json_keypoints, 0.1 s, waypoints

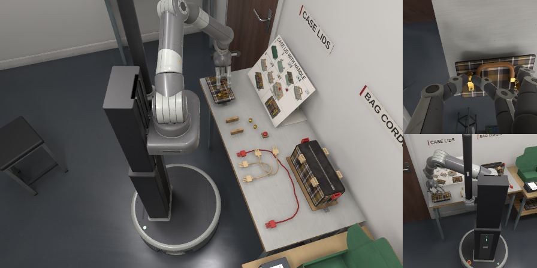R 281 548 902, 0 1 -100, 13 -99 -1, 5, tips 0 -15 174, 30 103 172, 0 13 177, -30 103 172. Base. Camera 189 -691 2164, -1 54 -84, 100 1 -1
{"arm": {"points": [281.2, 546.7, 1022.1, 279.6, 559.8, 902.2, 282.8, 535.4, 902.0], "thumb": [0.0, -15.0, 174.3], "index": [30.3, 103.3, 171.9], "middle": [0.0, 12.9, 176.7], "ring": [-30.3, 102.9, 171.6]}, "base": [0.0, 0.0, 0.000]}

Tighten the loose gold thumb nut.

{"arm": {"points": [280.0, 547.6, 1019.6, 279.0, 557.8, 899.7, 280.7, 537.9, 899.6], "thumb": [0.0, -14.0, 174.1], "index": [30.3, 102.5, 172.7], "middle": [0.0, 8.2, 175.2], "ring": [-30.3, 102.1, 172.4]}}
